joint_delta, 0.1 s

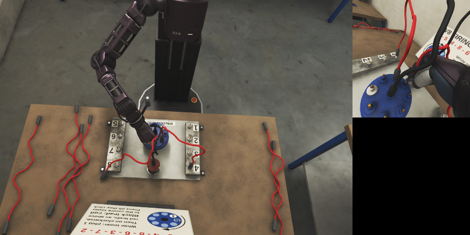R joints 46 40 -48 89 72 -56 7, 552 -107 985, -10 31 -94, 87 49 7, 8, tips 11 30 104, 18 49 107, 0 52 107, -8 34 55, -18 33 50. Torso joints 768. Base. Camera 981 -97 2069, -44 7 -90, -1 100 8

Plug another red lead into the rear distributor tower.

R521527519489547469467492t499522491i499494498m503487495r500500499l500500500 B500500500
